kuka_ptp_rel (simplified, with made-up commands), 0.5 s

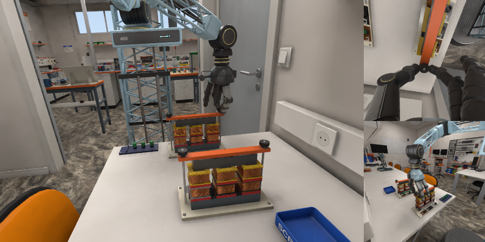R joints 8 83 62 118 84 -61 98, 454 359 196, -2 0 -100, -98 -20 2, 19, tips 0 -23 175, 30 95 177, 0 19 177, -30 95 177. Torso joints 754. Camera 1231 133 430, -94 7 -34, 9 99 -6

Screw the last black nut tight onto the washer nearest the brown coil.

PTP_REL {A1 1.44, A2 2.27, A3 1.67, A4 0.30, A5 -1.95, A6 -1.81, A7 43.63}
GRIP(4.2)
